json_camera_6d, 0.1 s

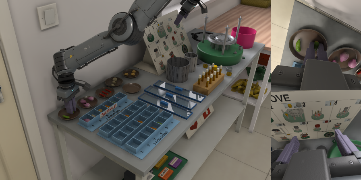R 253 -396 1529, -34 55 76, 53 -55 64, 94. L -283 86 1212, 0 84 54, 40 -49 77, 11. Base. Camera 739, 0 -84 -53
{"right": {"position": [0.253, -0.396, 1.529], "rotation": [-0.774, -0.624, 0.109, 0.535, -0.552, 0.640], "gripper": 0.094}, "left": {"position": [-0.283, 0.086, 1.212], "rotation": [-0.916, -0.213, 0.340, 0.401, -0.494, 0.772], "gripper": 0.011}, "base": [0.000, 0.000, 0.000]}

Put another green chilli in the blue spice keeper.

{"right": {"position": [0.253, -0.396, 1.529], "rotation": [-0.774, -0.623, 0.109, 0.535, -0.552, 0.640], "gripper": 0.094}, "left": {"position": [-0.283, 0.083, 1.210], "rotation": [-0.916, -0.212, 0.340, 0.400, -0.494, 0.772], "gripper": 0.010}, "base": [0.000, 0.000, 0.000]}
